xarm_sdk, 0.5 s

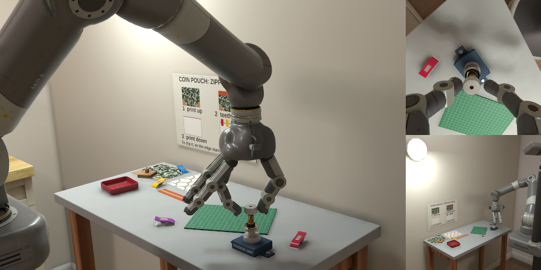R 536 -202 100, 0 0 -100, -78 62 0, 32, tips 0 -29 176, 30 123 158, 0 26 178, -30 125 157. Base. Camera -153 -856 476, 64 73 -23, 74 -67 -6
arm.set_servo_cartesian([536.2, -201.6, 100.1, 180.0, 0.0, -128.6])
arm.set_gripper_position(177)
arm.move_thumb(0.0, -28.6, 175.7)
arm.move_index(30.3, 123.2, 158.4)
arm.move_middle(0.0, 26.4, 177.9)
arm.move_ring(-30.3, 124.8, 156.8)
base.move(0.0, 0.0, 0.0)

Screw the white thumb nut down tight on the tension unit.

arm.set_servo_cartesian([537.0, -203.1, 100.0, 180.0, 0.0, -114.5])
arm.set_gripper_position(176)
arm.move_thumb(0.0, -28.7, 175.7)
arm.move_index(30.3, 125.0, 157.3)
arm.move_middle(0.0, 26.5, 177.8)
arm.move_ring(-30.3, 124.4, 157.0)
base.move(-0.2, 0.0, 0.0)
